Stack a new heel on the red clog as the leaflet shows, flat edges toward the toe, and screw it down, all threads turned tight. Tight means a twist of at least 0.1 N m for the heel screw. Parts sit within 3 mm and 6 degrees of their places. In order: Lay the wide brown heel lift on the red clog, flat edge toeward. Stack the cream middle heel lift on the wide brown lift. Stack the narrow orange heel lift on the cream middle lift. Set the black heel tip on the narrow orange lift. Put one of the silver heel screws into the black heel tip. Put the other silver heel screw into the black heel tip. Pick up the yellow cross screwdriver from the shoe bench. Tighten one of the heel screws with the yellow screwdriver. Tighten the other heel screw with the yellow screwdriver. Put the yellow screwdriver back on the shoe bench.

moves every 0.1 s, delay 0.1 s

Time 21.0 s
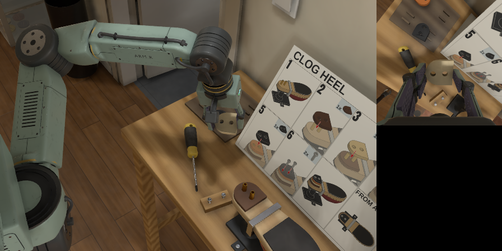C549 R523686414519597516594487469054e426645427

R511488444498524510500e541490493
R511490444497524510500e544492491
R510491444495524510500e546495489
R509493449495522510500e543496488
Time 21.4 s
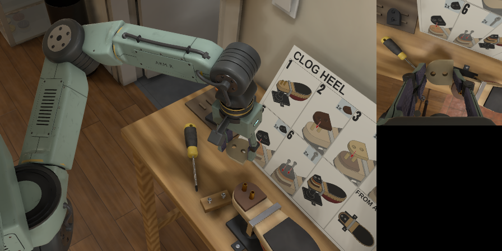C549 R529681389510599509578498438054e444640424

R508496457495519508500
R505506474497511504500
R502514488498505502500
R501511496
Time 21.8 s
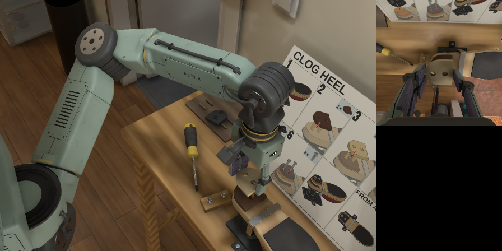C549 R532680371500600501559501419054e459640420

hold
hold
hold
hold
R500500501
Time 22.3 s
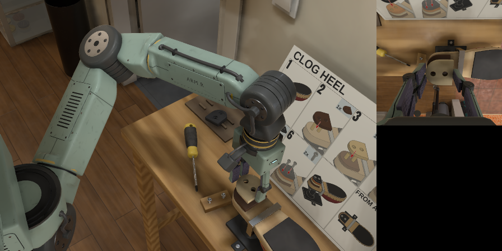C549 R532683370499600500558501418054e460641420

hold
R500500501
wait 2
R500501500
R500503500
R500504500500499500500
R500504500
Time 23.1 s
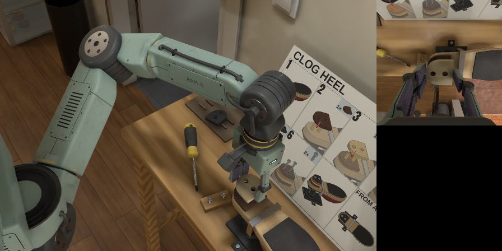C549 R532683371499600500558501418054e460642420

R500504500
R500505500
R500507500
R500508500
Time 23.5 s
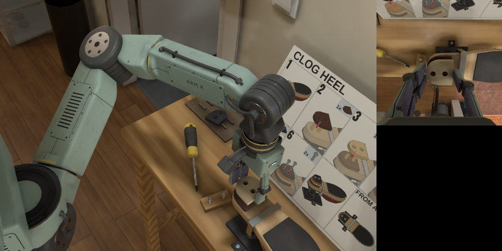C549 R532685371499600500558501419054e460643421

R500509500
R500508500500500500510
R500505500
R500501500
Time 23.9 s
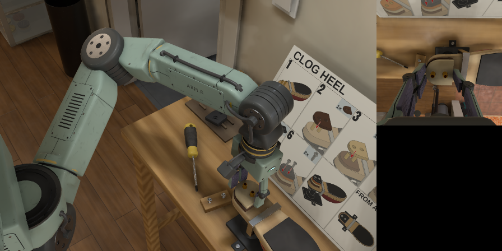C549 R532689371499600500559501419055e460644421

hold
hold
hold
R500487503501499499500e496492498
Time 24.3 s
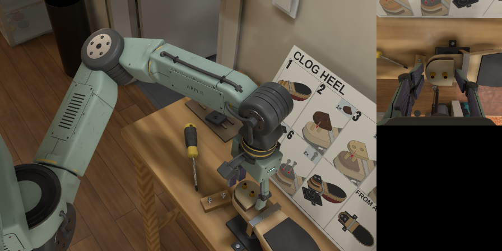C549 R532689371499600500559501419064e460645422

R500475509501496498500e490486497
R499475528503488493500e475487502
R498481547505479488500e459491508
R497486559505474485500
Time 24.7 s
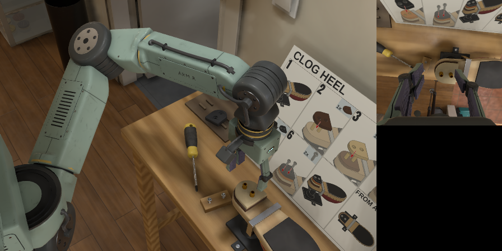C549 R532680382509599506572498431064e450639422

R497490561504473485500e460514514
R497497562502473487500e465521514
R497505561501473489500e468515509
R496511561500473491500e471512506
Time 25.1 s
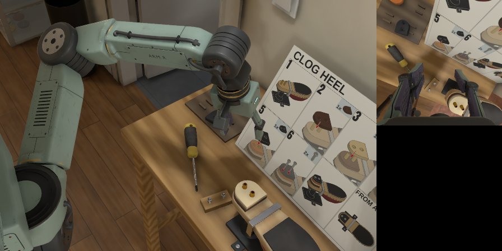C549 R530678409524596516592483465064e433645427

R496516558499474493500e477513505
R497521558498475494500e482514505
R496523558498475494500e486513504
R496523556498475494500e490514504
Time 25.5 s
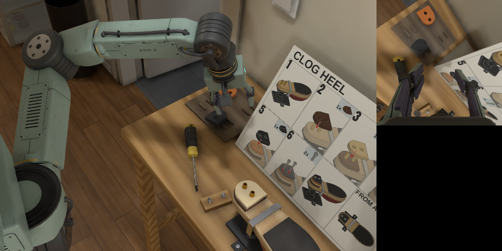C549 R528685432525594522597474498064e426650428

R496523556498475494500e493515504
R497523555498476494500e496515504
R497522553498477494500e498512503
R498518542499482495500
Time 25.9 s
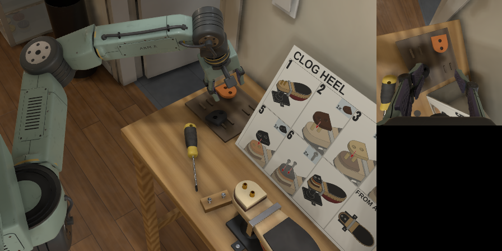C549 R525695456524593528588467534064e423656430

R499512529500488496500
R500507515500493498500
hold
hold
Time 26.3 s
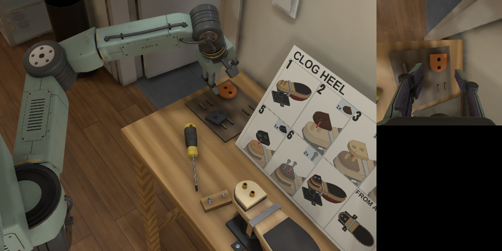C549 R524699467523592531580464548064e423660431

hold
hold
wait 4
R502505505495500504500
R504511510489500509500
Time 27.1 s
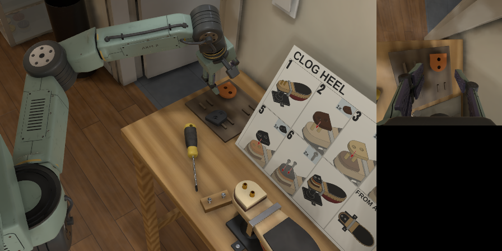C549 R525699467523592530580464548064e425660431

R505517515485500512500
R505519517483500514500
R505519514485500512500
R504519509490500508500
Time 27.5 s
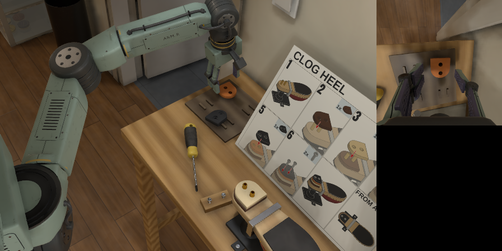C549 R526705473508599510584488553064e440662432

R501518505495500504500
R500516502499500502480e506505500
R500510501e498501500
hold
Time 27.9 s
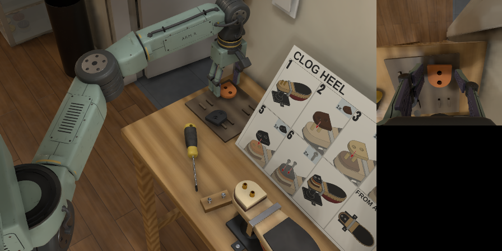C549 R527714476500600500584500554064e450666431

hold
hold
hold
hold
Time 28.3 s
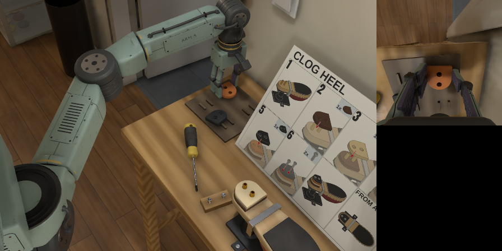C549 R527714476500600500584500554051e450666431

R500500500499500500492
hold
hold
hold
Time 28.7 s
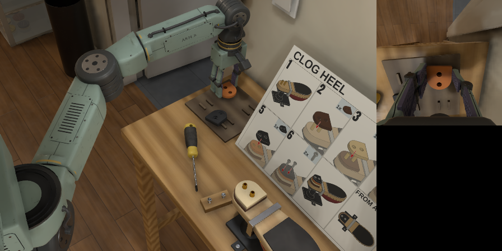C549 R527714476500600500584500554050e450666431

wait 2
R500487497501503499500
R501474492502507498500
R501469479505517497500
R502473466507528495500e470486502
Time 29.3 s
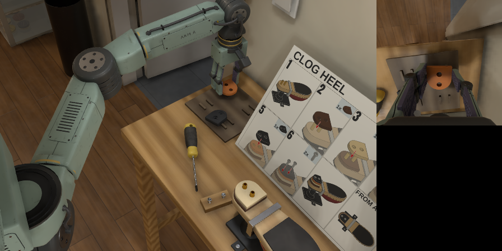C549 R528707473502600502588497547050e446662431

R502474459509534494500
R502474458510535495500
R503475458510535497500
R503477456510536499500e485489498
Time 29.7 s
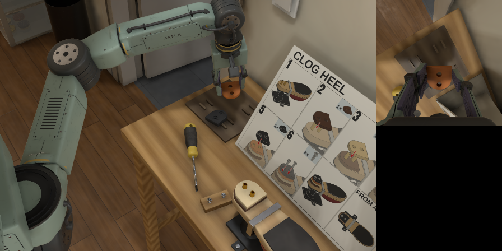C549 R529697458512598513599487504050e435658431

R503480455510536501500e491487497
R503482456509535503500e497489497
R503485456508536506500e504491497
R502487455507536507500e509492497
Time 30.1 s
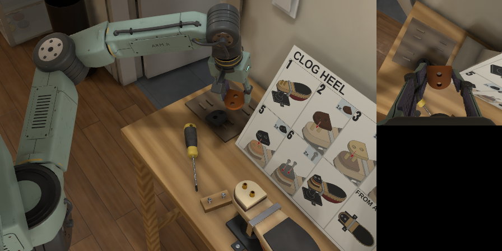C549 R530688439520596520587492451050e431653430

R502490455505536509500e513493497
R502493454504536510500e518493497
R503494454503536510500e521495497
R502495455502535510500e523496496
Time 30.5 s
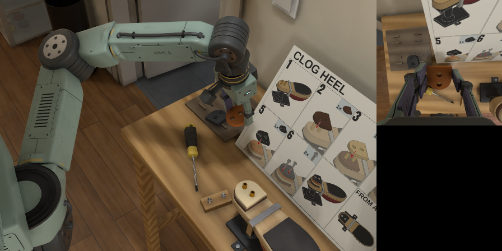C549 R531683419518597518548507412050e436650429

R501496455501536510500e525497495
R502496456500536510500e527499495
R502495456499536509500e529500494
R502495455499536508500e530501493
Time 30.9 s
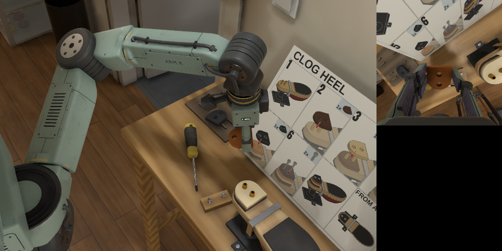C549 R533681399512599512494513401050e447649427

R502495456499536507500e527496491
R502496456498536507500e523487487
R501496459497533506500e523492488
R501498464497529505500e524501491
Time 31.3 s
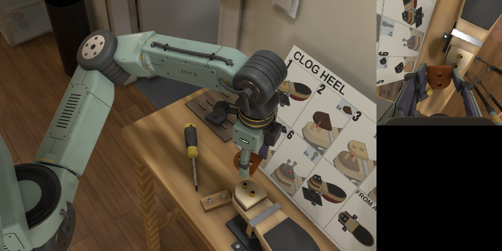C549 R534679380505600505442507419050e459646423

R501508477498519503500
R500516489499510502500
R500512496
R500504499499501500500
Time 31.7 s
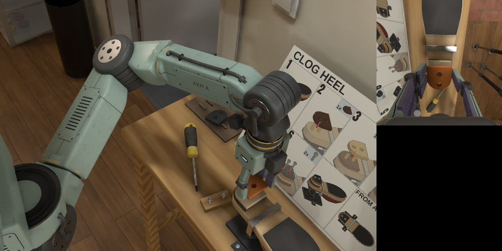C549 R534682369501600502419501441050e466648421

hold
hold
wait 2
R500500500
R500501500500499500500
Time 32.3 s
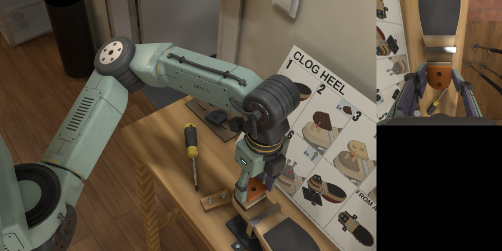C549 R534683368501600501419501442050e466649421

R500503500
R500504501
R500505501
R500505500
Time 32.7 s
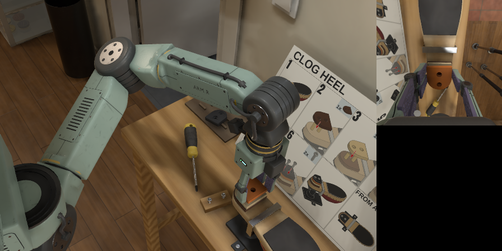C549 R534684368501600501419501441050e466650421

R500506500
R500507500500500500510
R500505500500500500509
hold
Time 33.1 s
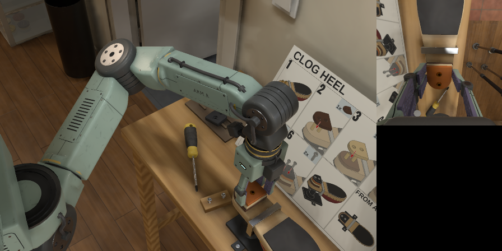C549 R534687368500600501419501441054e466651422

R500499500
hold
hold
hold
R500488502501500499505
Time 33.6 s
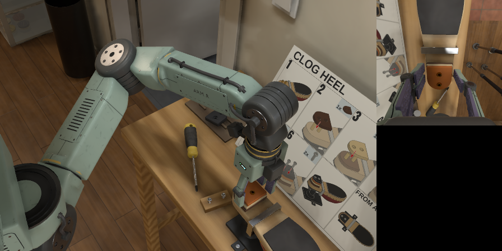C549 R534687368501600501419501441060e466651422

R499478507e493487498
R494482525503498496500e480492505
R491493545505497493500e465502514
R489499554505497492500e452496514
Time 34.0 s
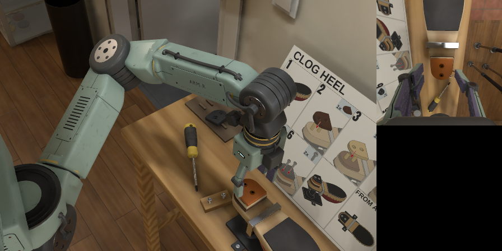C549 R533680373504600504420505440065e462648422

R488501557506496492500e446494512
R488503556506496492500e453503510
R488505556505497493500e458513510
R488509556505497494500e463516508
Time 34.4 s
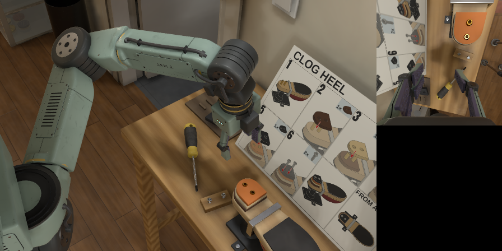C549 R528681398515598512425520437065e441648428

R489513554506496494500e466517506
R489519554505496495500e467520505
R489523552504497497500e472521504
R489526549504497498500e476521503
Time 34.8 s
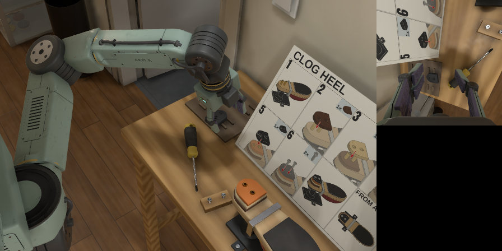C549 R521688425523595521431531435065e422659431

R490527543504497499500e481516501
R492524534503497500500e486515501
R495517524502498500500e492509500
R498509512e496504500
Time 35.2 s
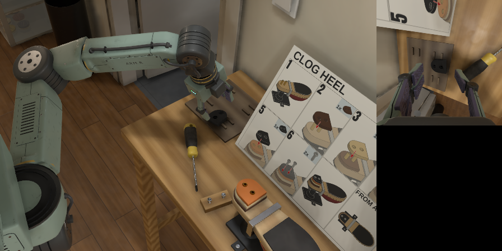C549 R517698442523594526434534434065e416665431

Re499501500
hold
hold
R502505503494500502500
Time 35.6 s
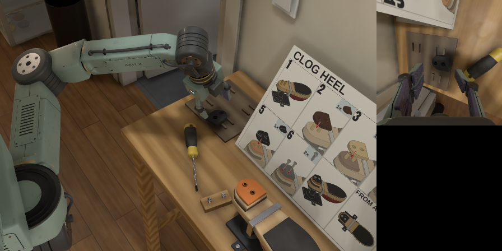C549 R517700443523594527434535434065e415666431

R504511506486501505500
R506516509479501507500
R506518510477501507500
R506519508480501506500
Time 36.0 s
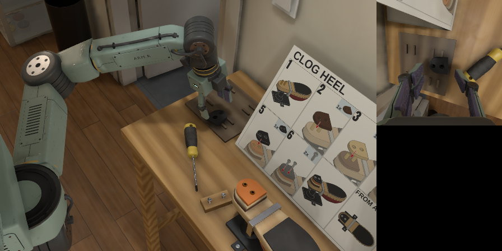C549 R518704446517598508432518429065e421669432

R505519505485501505500
R503518501493501503500
R502517499498500501481
R501511499
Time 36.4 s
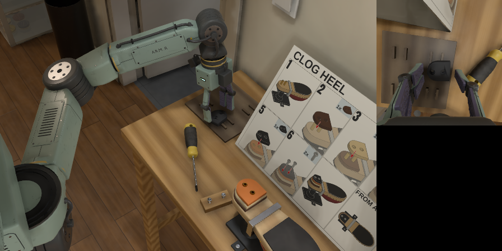C549 R520712448510598485430496429065e430675433

Re498499500
R500500500
hold
hold
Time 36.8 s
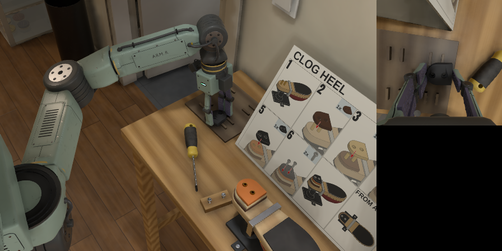C549 R520715448510598485430496429051e430676433

hold
R500500500500500500493
hold
hold
